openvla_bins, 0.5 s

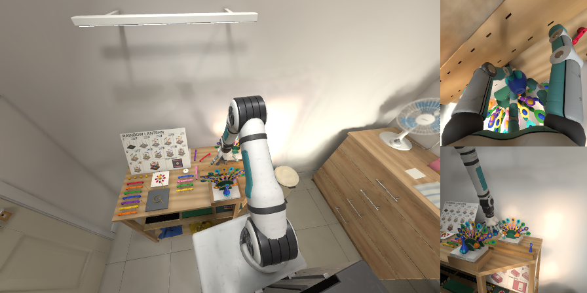R 27 84 1074, -5 44 89, -13 -89 43, 40, tips 0 -17 146, 89 -29 145, 20 27 147, -20 27 146, -94 -31 143. Base. Camera 938, 0 -67 -74

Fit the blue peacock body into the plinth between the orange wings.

184 110 153 128 128 128 41 128 128 128 128 128 128 128 128 128 128 128 128 128 128 128 128 128 128
